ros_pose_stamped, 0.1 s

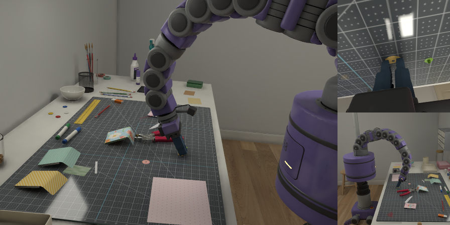R 441 -221 23, -44 -1 -90, 2 -100 0, 10. Base. Camera 436 741 524, 6 -93 -35, -99 -9 7
pose: {position: {x: 0.4413, y: -0.2212, z: 0.0234}, orientation: {x: 0.974, y: 0.010, z: -0.226, w: 0.002}}
gripper: {position: 0.0096}
base: {forward: 0.0000, left: 0.0000, turn_left: 0.000}

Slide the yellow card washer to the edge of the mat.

pose: {position: {x: 0.4358, y: -0.2207, z: 0.0200}, orientation: {x: 0.974, y: 0.010, z: -0.228, w: 0.001}}
gripper: {position: 0.0098}
